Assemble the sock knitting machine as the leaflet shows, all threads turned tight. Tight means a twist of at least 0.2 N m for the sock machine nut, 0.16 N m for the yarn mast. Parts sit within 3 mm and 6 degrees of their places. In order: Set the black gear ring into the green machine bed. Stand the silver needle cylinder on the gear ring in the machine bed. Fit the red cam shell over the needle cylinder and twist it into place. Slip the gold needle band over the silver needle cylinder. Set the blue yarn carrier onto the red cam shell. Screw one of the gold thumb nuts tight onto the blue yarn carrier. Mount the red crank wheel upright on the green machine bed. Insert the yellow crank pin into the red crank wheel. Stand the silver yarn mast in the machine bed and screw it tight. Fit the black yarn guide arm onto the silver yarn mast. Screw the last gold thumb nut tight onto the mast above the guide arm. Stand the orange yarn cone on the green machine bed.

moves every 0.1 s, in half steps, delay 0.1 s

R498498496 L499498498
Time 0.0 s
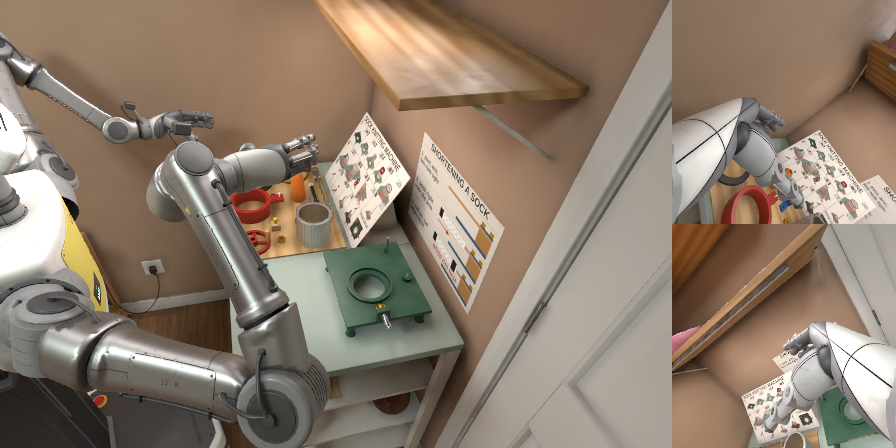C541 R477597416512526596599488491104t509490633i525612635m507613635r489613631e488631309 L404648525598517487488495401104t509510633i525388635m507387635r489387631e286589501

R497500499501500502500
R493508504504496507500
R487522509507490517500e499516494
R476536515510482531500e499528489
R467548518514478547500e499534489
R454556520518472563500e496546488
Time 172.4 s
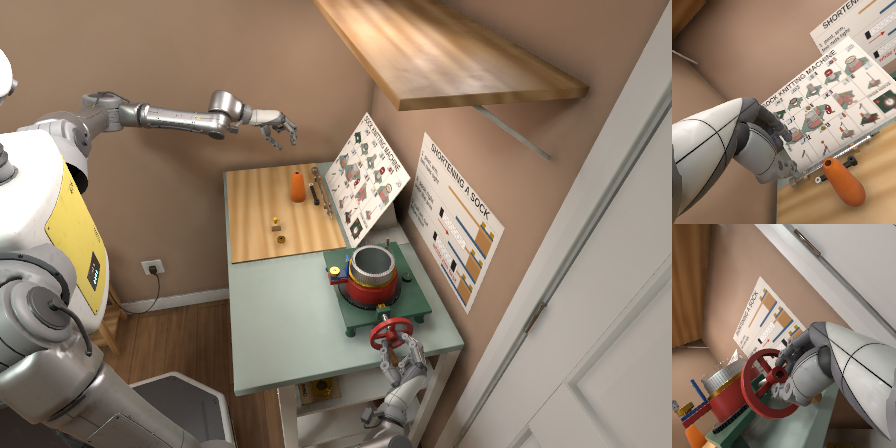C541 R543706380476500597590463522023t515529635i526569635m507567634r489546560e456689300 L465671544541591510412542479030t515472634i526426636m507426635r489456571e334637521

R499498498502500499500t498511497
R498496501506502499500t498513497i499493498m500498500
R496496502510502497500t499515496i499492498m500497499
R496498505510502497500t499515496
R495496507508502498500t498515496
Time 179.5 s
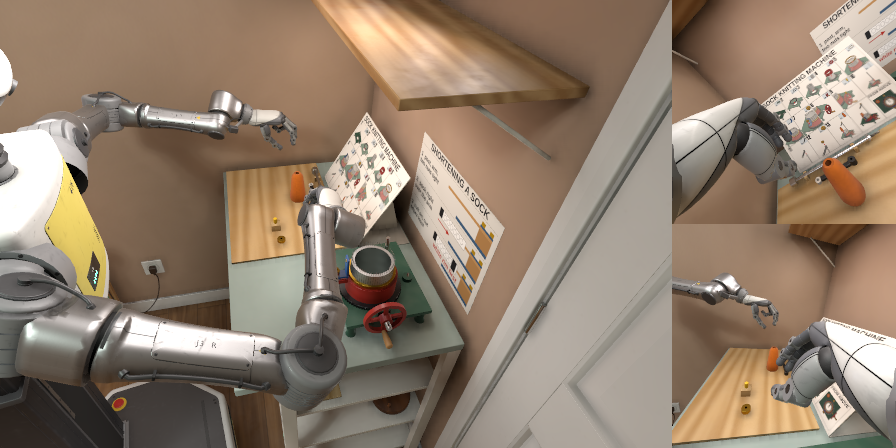C541 R487672457452576543517460590030t515528634i526574636m507574635r489543571e494640329 L465671544541591510412542479030t515472634i526426636m507426635r489456571e334637521

R439556581479482477500e477482626
R440562578481482478500e466488623
R441564577482482480500e454494625
R441566577482482480500
R445564575482484480500
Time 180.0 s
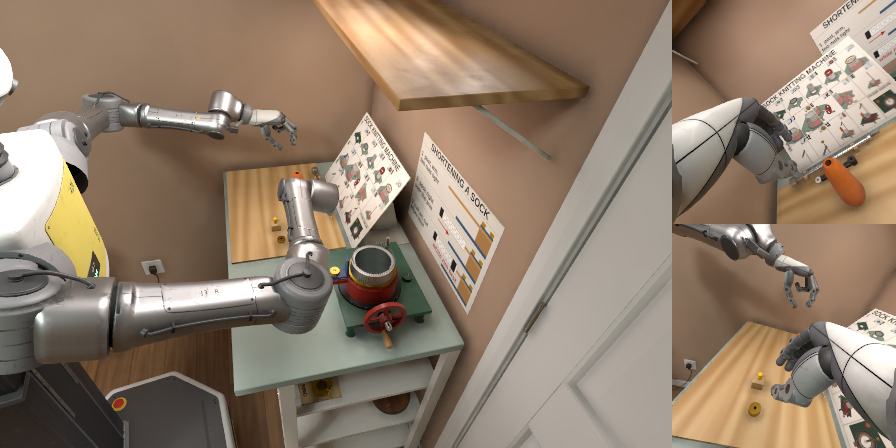C541 R471688480464591518492478597030t515528634i526574636m507574635r489543571e487637360 L465671544541591510412542479030t515472634i526426636m507426635r489456571e334637521

R452554562486486483500
R463540545491490487500e439494585
R480520522495496491500
hold
hold
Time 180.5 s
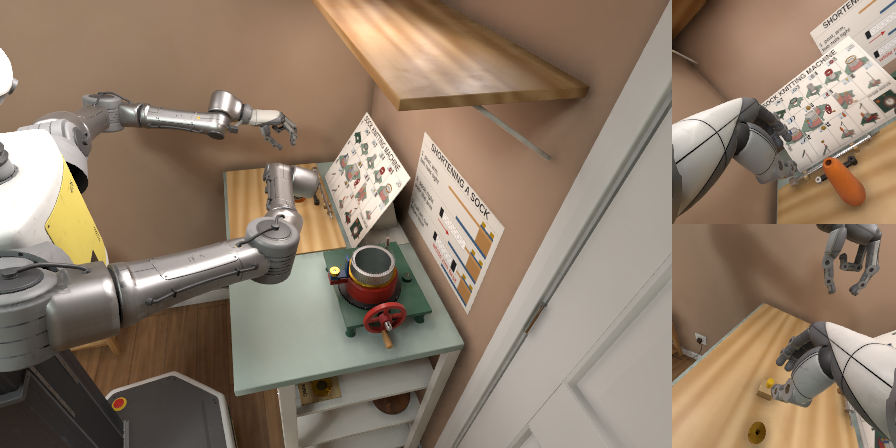C541 R461701494474597503479492598030t515528634i526574636m507574635r489543571e473636383 L465671544541591510412542479030t515472634i526426636m507426635r489456571e334638521

hold
R498498496
hold
R495508498e490502510
R492526498e485504515
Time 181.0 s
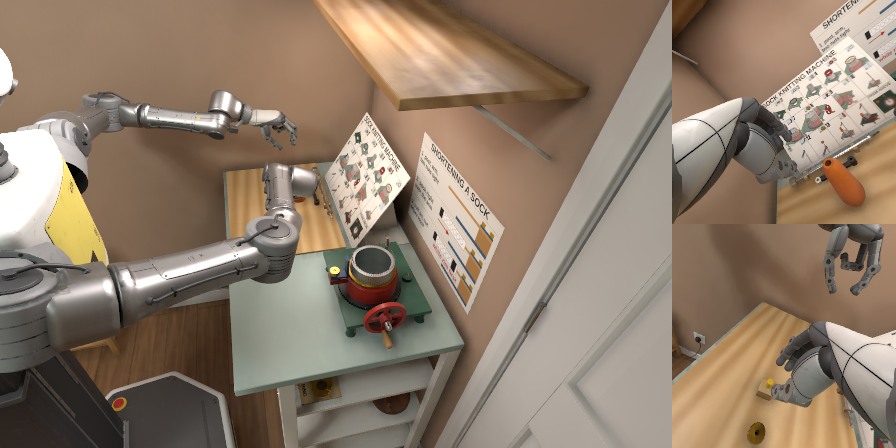C541 R461701494475597503480492598030t515528634i526574636m507574635r489543571e473636383 L465671544541591510412542479030t515472634i526426636m507426635r489456571e334637521

R492540498e480510518
R492540498e479516516
R492532498
R494524497
R494514497
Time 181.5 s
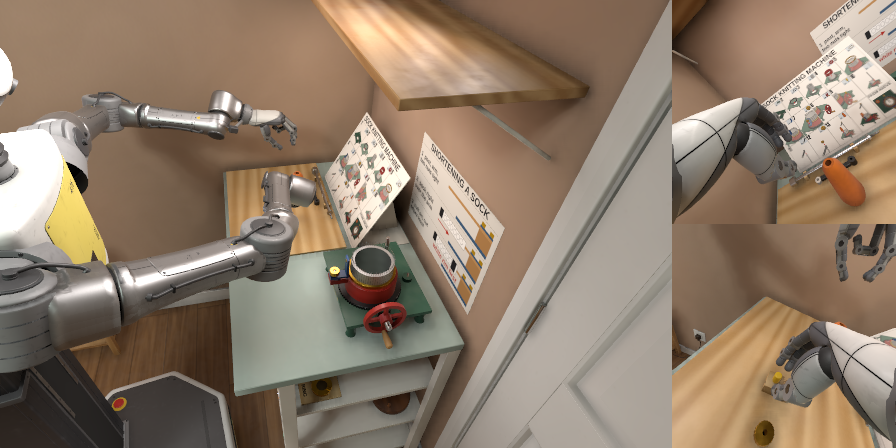C541 R460710495475597503480492598030t515528634i526574636m507574635r489543571e470638385 L465671544541591510412542479030t515472634i526426636m507426635r489456571e334638521

hold
R498498496
Rt500502500i500497500m500499500
Rt501506500i500494500m500496500
hold
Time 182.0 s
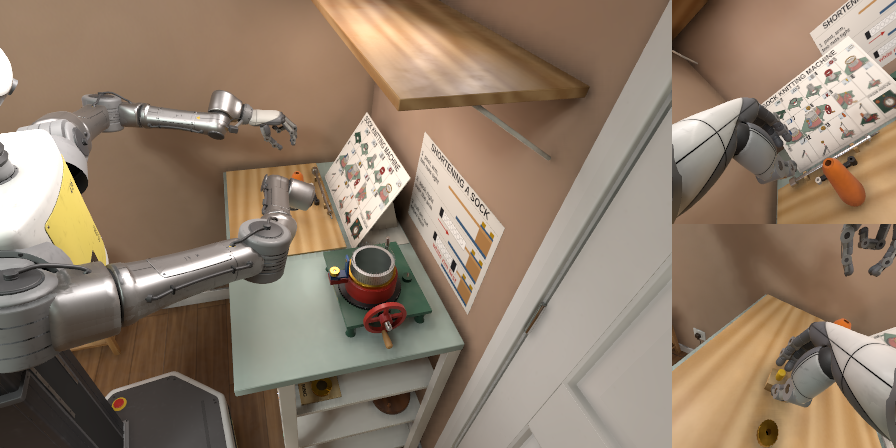C541 R459712495475597503480491598028t515529634i526572636m507573635r489543571e469639385 L465671544541591510412542479030t515472634i526426636m507426635r489456571e334637521

Rt501505500i500494500m500496500
Rt501504500i500494500m500496500
Rt501504500i500494500m500496500
Rt501504500i500495500m500496500
Rt501504500m500496500
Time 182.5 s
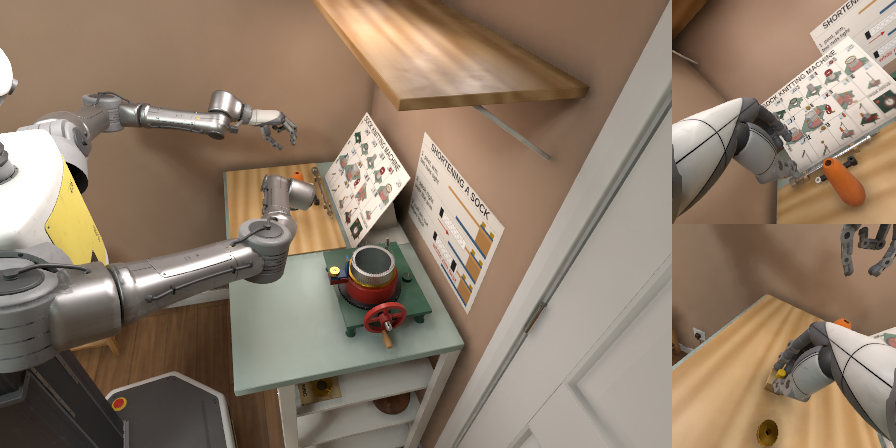C541 R459712495475597503480492598012t516536634i526563636m507567635r489543571e469639385 L465671544541591510412542479030t515472634i526426636m507426635r489456571e334637521

Rt501504500m500496500
Rt500501500i500498499m500498500
Rt501508498i499493498m500498499r500501499
Rt501510496i498492497m500497498r500500497
Rt501508497i499494498m500498499r500500497
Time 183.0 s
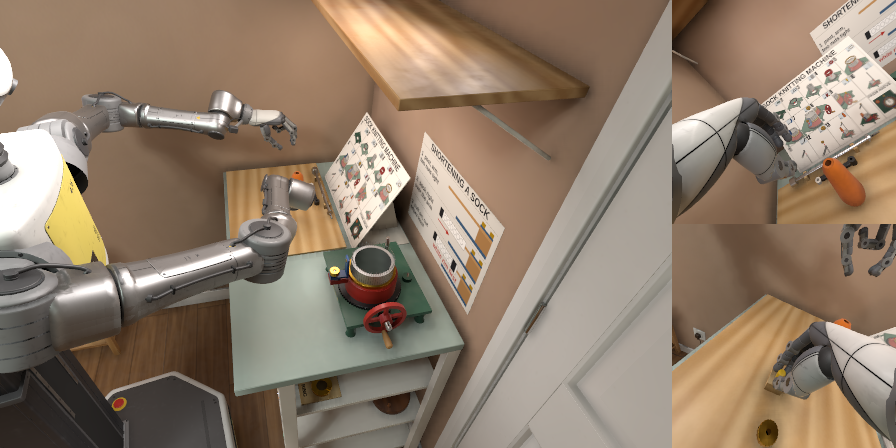C541 R459712495475597503480492598006t517539634i526560636m507562635r489544571e469639385 L465671544541591510412542479030t515472634i526426636m507426635r489456571e334637521

Rt500508497i499494498m500498499r500500497
Rt501509497i499493498r500500497
Rt501510497i498493498m499497499r500500497
Rt501510497r500500497
Rt500510497r500501497
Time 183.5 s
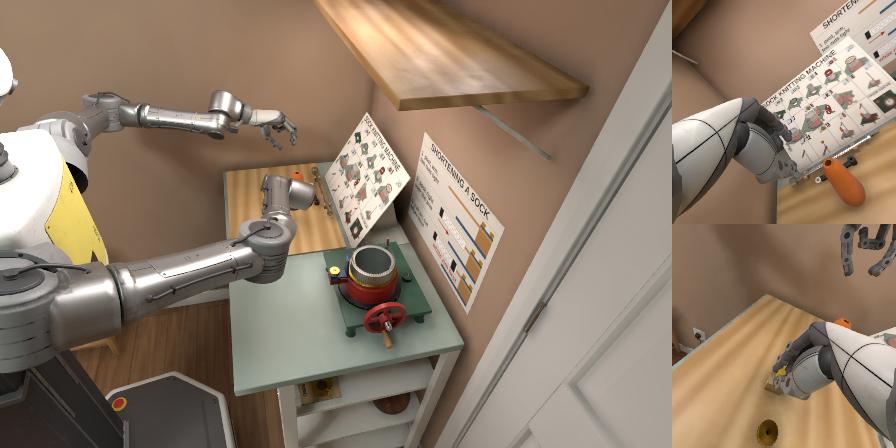C541 R459712495475597503480492598004t517540634i526560636m506561634r489543566e469639385 L465671544541591510412542479030t515472634i526426636m507426635r489456571e334637521

Rt500509498m500499500r500501497
R497496495t500508498r500501497
Rt500508498
Rt500506498i499494498r500501498
Rt500505498i499495498m501500500r500501500
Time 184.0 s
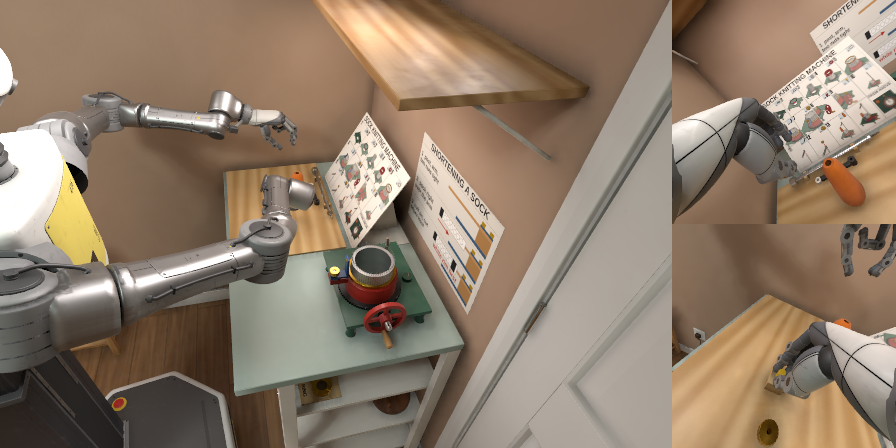C541 R459712495475597503480492598004t517540634i526560636m506561634r489545562e469639385 L465671544541591510412542479030t515472634i526426636m507426635r489456571e334637521

Rt500504498r500501501
Rt499504499m500501500r500500502
R498484496t500505499r500500502
R499464494t500507498i498495498m500499499
R506440486500504500500t500508498r500500499
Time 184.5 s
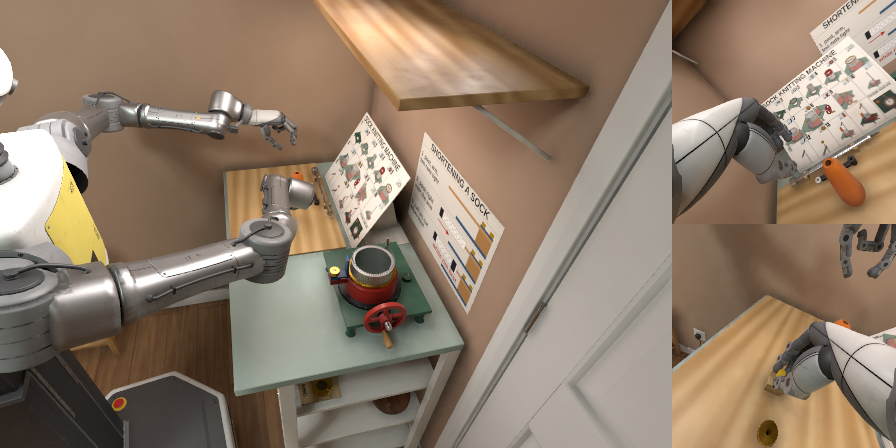C541 R459710495475597503480492598005t517539634i526560636m507562634r489546563e469639385 L465671544541591510412542479030t515472634i526426636m507426635r489456571e334638521

R520420469500510500500t500508498m500499500
R533408452499518498500t500508497i499494498m500499500e565422444
R540408440499522498500t500509497i499493498m500498500r500501499e566414433
R545410435500526500500t500509497r500501499e559416428
R544412433500526500500t500509497m500497499
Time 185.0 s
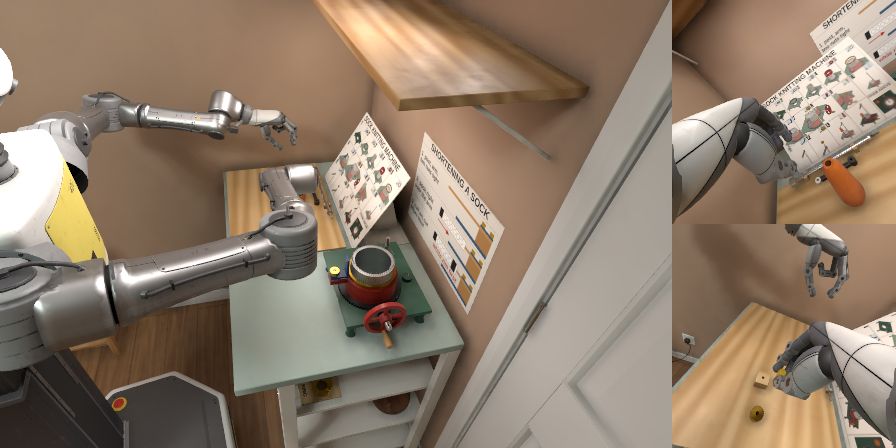C541 R466690485477597506493492599004t517540634i527560636m507562635r489546562e483622373 L465671544541591510412542479030t515472634i526426636m507426635r489456571e334637521

R545412435499526498500t500508498r500500499
R545412432499526498500t500508498m500498499
R548418429497528499500t499507498i498494498m500499499
R552426424497530499500t500507498i498495498
R558438419499534498500t499506498r500500501
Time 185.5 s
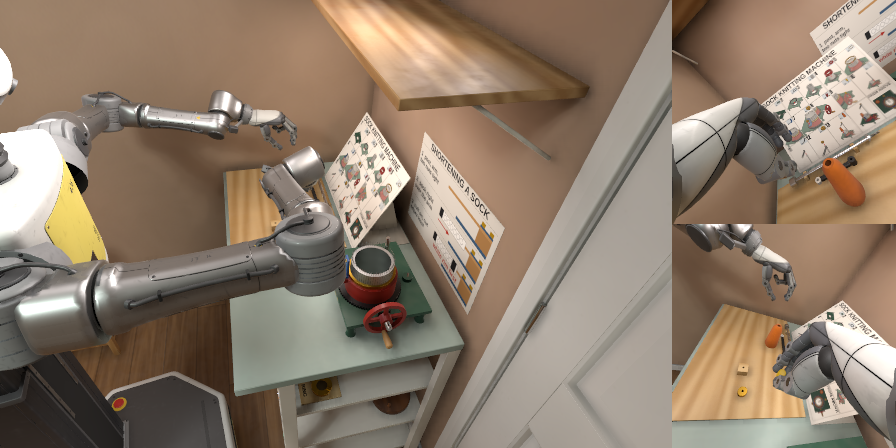C541 R479669468481598511517492598005t517540634i526560636m507561634r489546560e494606352 L465671544541591510412542479030t515472634i526426636m507426635r489456571e334637521

R563452414499536498500t499505498m499500500e518476411
R566468408496536497500t499505498r500499502
R568482407496538497500t499507498m500499500
R569492404498540496500t500510497i499494498m500498499
R570498403498540496500t500512497i498493498m500497499r500501499
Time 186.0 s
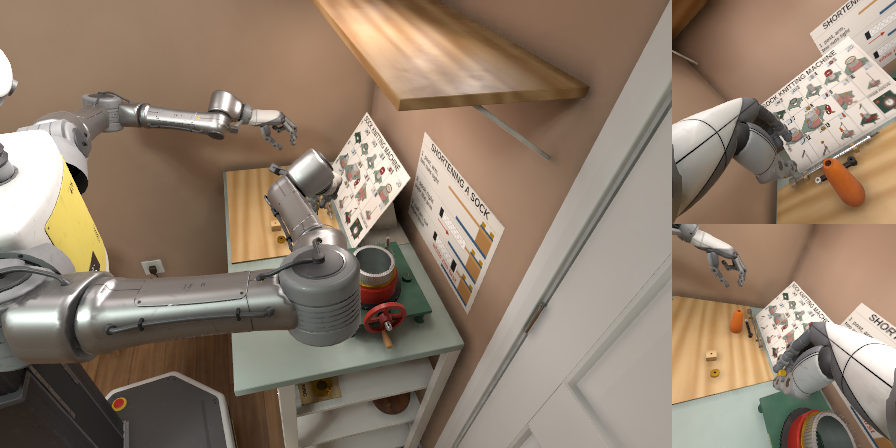C541 R494659449487598515544492589005t517539634i526559636m506561634r489545562e498601329 L465671544541591510412543479030t515472634i526426636m507426635r489456571e334637521

R570500403498538496500t500511497e498500424
R569502404496540497500t499510497m500498499r500501498
R568502407496540497500t499508497i499493497m500499499
R570500406498540496500t499506498i499494498
R570504403498538496500t499504498i499495498m501500500r500499501e488500440
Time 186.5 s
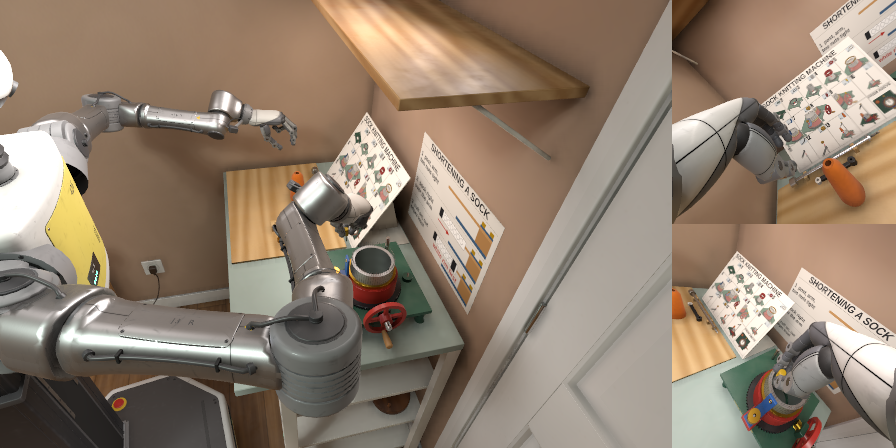C541 R514659422496598518575491566004t517540634i526560636m506561634r489547560e498603308 L465671544541591510412543479030t515472634i526426636m507426635r489456571e334637521

R569508404498538496500t499505498r500499502
R565524410498538496500t499507498i498494498
R560546418498536496500t499509498m500498500
R552570429496530497500t499511497i498493498m499498499r500501499
R541588441497524499500t499510497e493550483
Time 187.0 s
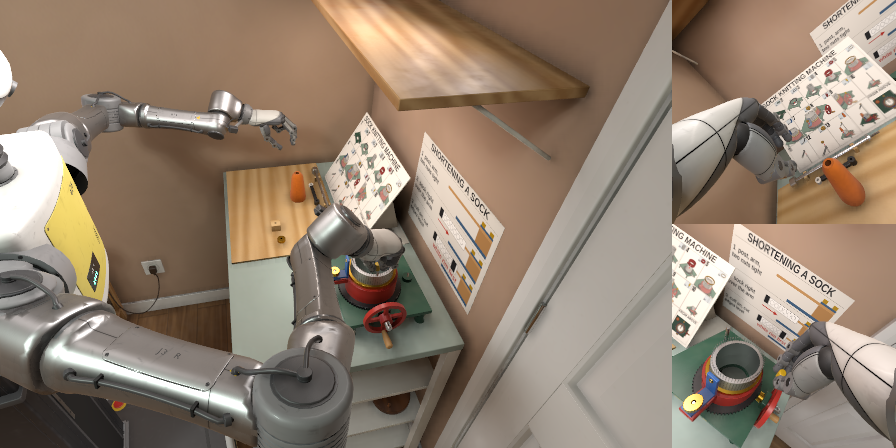C541 R531666400505599517592489538005t517540634i526560636m507561635r489546562e495606294 L465671544541591510412542479030t515472634i526426636m507426635r489456571e334637521

R533596452499520498500t499508497i499493497r500501498e496558493
R527596461501516497500t498505498i499495498m501500500e495560496
R518586470499512498500t498504498r500499501
R510566481499506498500t498505499m500501501r500499503
R504540491t498506498m499500500
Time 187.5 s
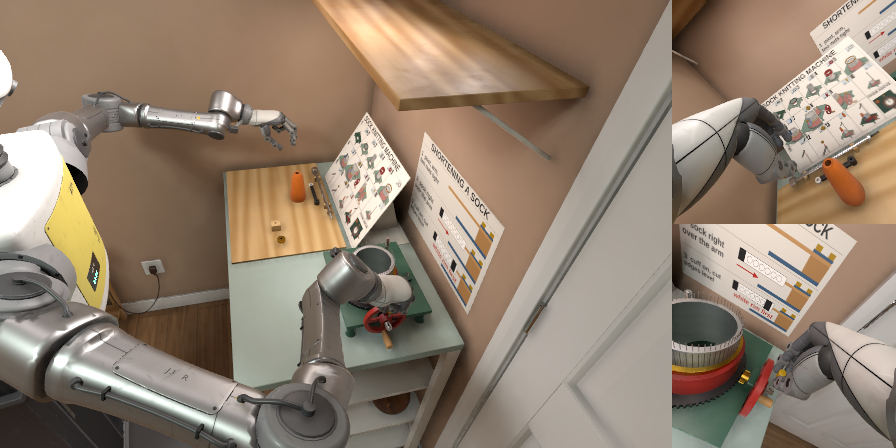C541 R539689390507599515596489524005t517539634i526559636m507562634r489546561e493620290 L465671544541591510412542479030t515472634i526426636m507426635r489456571e334637521

Rt499508498i499495498m500499500r500500501
Rt498507498r500500499
R496498497t498506498
Rt498506498
R500500496503502501500t498506498
